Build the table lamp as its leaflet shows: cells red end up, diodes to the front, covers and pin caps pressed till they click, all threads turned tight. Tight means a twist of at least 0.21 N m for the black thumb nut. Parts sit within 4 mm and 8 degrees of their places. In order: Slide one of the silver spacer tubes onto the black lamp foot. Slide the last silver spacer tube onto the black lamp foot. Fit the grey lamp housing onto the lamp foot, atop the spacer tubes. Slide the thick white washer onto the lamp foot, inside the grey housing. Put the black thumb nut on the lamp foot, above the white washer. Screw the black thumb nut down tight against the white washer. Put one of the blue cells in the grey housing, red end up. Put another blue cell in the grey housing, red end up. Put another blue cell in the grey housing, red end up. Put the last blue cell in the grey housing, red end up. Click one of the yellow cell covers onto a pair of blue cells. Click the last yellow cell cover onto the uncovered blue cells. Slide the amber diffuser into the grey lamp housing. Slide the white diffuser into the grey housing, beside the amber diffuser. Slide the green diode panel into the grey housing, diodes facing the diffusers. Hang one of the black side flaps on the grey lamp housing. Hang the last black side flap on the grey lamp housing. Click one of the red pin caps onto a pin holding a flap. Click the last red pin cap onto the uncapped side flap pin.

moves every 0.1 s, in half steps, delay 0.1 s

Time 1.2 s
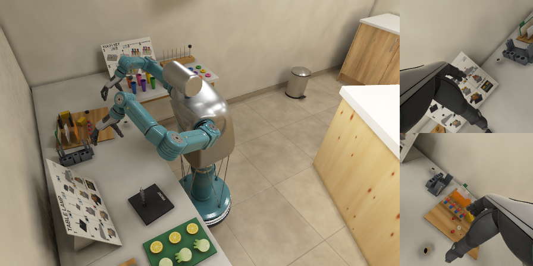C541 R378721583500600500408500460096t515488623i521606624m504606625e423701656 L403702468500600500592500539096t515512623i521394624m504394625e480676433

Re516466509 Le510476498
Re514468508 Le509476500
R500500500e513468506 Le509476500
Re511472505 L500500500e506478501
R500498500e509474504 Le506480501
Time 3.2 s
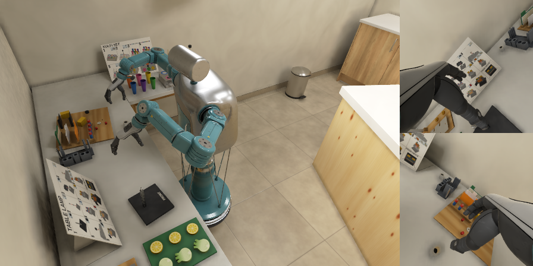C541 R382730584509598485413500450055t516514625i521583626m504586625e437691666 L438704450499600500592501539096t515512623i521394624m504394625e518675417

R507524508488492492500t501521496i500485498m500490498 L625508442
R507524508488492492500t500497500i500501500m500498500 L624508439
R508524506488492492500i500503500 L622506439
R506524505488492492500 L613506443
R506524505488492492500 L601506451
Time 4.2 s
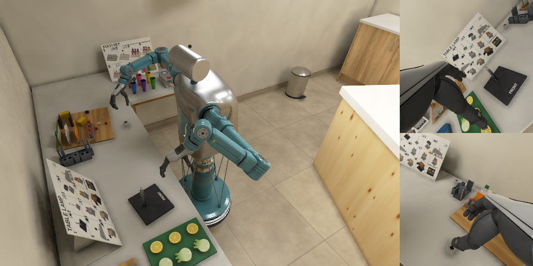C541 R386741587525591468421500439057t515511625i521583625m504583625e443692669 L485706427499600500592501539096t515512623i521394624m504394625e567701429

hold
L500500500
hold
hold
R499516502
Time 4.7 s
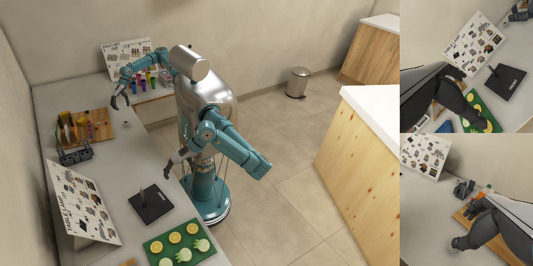C541 R386742587526591467421500438057t515511625i521583625m504583625e443692669 L487707426500600500592500539096t515512623i521394624m504394625e568701430

R497534503
R493560506
R491578509
R491582511
R491574511
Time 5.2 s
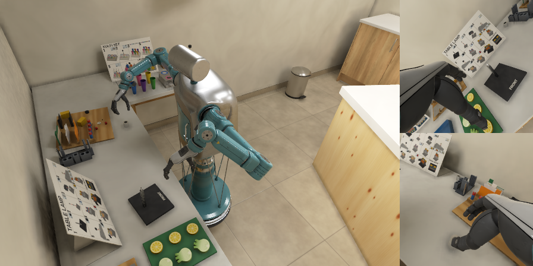C541 R384755588527591467421500438057t515511625i521583625m504583625e440694668 L487707426500600500592500539096t515512623i521394624m504394625e568701430

R494556508
R498538505
R499518502
hold
hold
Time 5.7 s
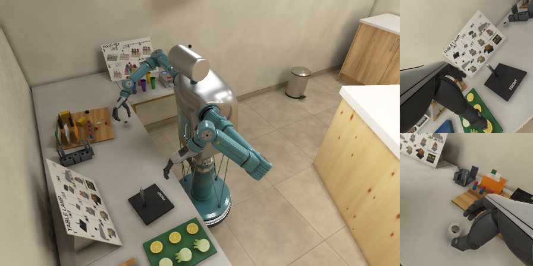C541 R383766590526591467421500438057t515511625i521583625m504583625e438696666 L487707426500600500592500539096t515512623i521394624m504394625e568701430

hold
R502508496499500502500t500505500i500495500m500495500
R505518494
R509526491i500495500m500495500
R509528491t500504500i500495500m500495500
R507526490t500504500i500495500m500495500
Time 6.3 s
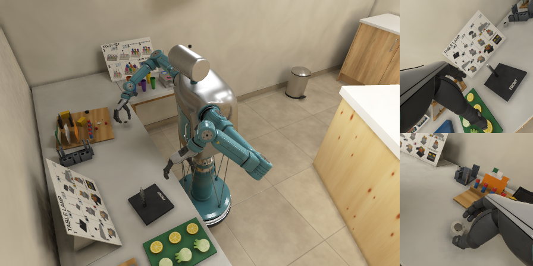C541 R385771588526591467421499438046t516516625i521577626m504578625e437697665 L487707426500600500592500539096t515512623i521394624m504394625e568701430

R506522492t500504500i500495500m500495500
R505516494t500504500i500495500m500495500
R504510495t499504500i500495500m500495500
R503506499t499505500i500494500m500495500
Rt500505500i500494500m500495500
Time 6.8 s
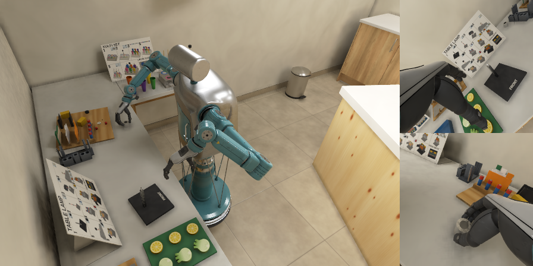C541 R386775587526591467421499438033t515521625i521569626m504570625e435698664 L487707426500600500592500539096t515512623i521394624m504394625e568701430

Rt500505500i500494500m500495500
Rt500501500i500499500m500495500
Rt500504499i500497499m500499499
Rt501510498i500494498m500499499
Rt501515496i500491497m500498498
R500492500t501515496i499491497m500496498
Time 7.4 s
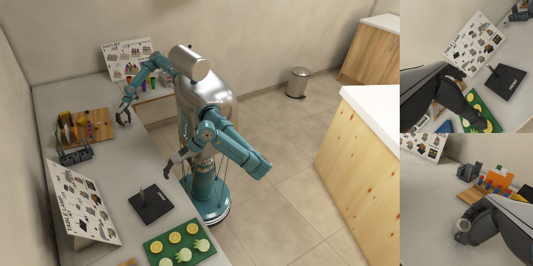C541 R386775587526591467421499438028t515523625i521566626m504567625e435698664 L487707426500600500592500539096t515512623i521394624m504394625e568701430

R500478500t501515497i499490498
R500462500m500495499
R500452500
R500452500i500490497
R500462500
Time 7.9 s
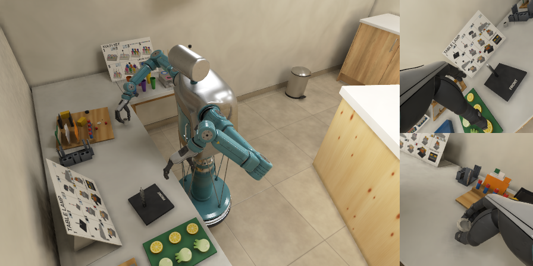C541 R386767587525591467421499438027t515524625i521566626m504567625e438696666 L487707426500600500592500539096t515512623i521394624m504394625e568701430

R498474499
Rt502512497i499492498m500496499
Rt502510498i499493498m500497499
hold
hold
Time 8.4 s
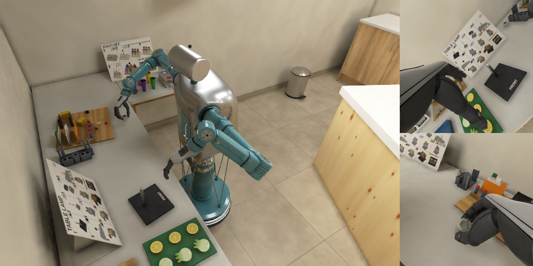C541 R386762587526591467421499438027t515524625i521566626m504567625e439695667 L487707426500600500592500539096t515512623i521394624m504394625e568701430

B500500502
B499498509
B498496518
B497495527
B497493536
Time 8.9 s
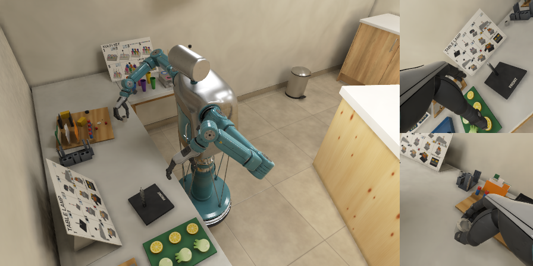C541 R385762583527591468424499435027t515524625i521566626m504566625e433695664 L492707426500600500590500543096t515512623i521394624m504394625e574701434

B496491545
B495490552
B495489559
B494487565
B494486569
